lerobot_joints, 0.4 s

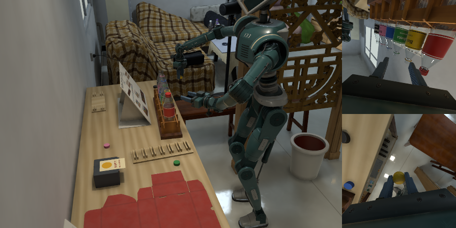R joints 56 66 -75 69 -97 70 41, 454 -511 73, 0 0 -100, -63 -78 0, 30. L joints 71 54 -124 118 -73 -51 -43, 443 101 206, 76 -65 -1, 65 76 -1, 54. Torso joints 470. Base. Camera 523 1696 971, 0 -88 -48, -100 2 -4
{"right_j1.pos": 55.7, "right_j2.pos": 65.7, "right_j3.pos": -75.1, "right_j4.pos": 69.0, "right_j5.pos": -97.0, "right_j6.pos": 69.5, "right_j7.pos": 41.4, "right_grip.pos": 27, "left_j1.pos": 70.7, "left_j2.pos": 53.7, "left_j3.pos": -124.1, "left_j4.pos": 118.3, "left_j5.pos": -72.6, "left_j6.pos": -51.2, "left_j7.pos": -43.4, "left_grip.pos": 50, "t1.pos": 469.6, "forward.pos": 0.0, "left.pos": 0.0, "turn_left.pos": 0.0}

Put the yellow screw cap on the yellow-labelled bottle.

{"right_j1.pos": 57.4, "right_j2.pos": 66.2, "right_j3.pos": -74.9, "right_j4.pos": 74.5, "right_j5.pos": -98.5, "right_j6.pos": 72.0, "right_j7.pos": 42.6, "right_grip.pos": 0, "left_j1.pos": 68.0, "left_j2.pos": 50.1, "left_j3.pos": -121.4, "left_j4.pos": 118.8, "left_j5.pos": -63.5, "left_j6.pos": -57.3, "left_j7.pos": -51.6, "left_grip.pos": 50, "t1.pos": 469.6, "forward.pos": 0.0, "left.pos": 0.0, "turn_left.pos": 0.0}
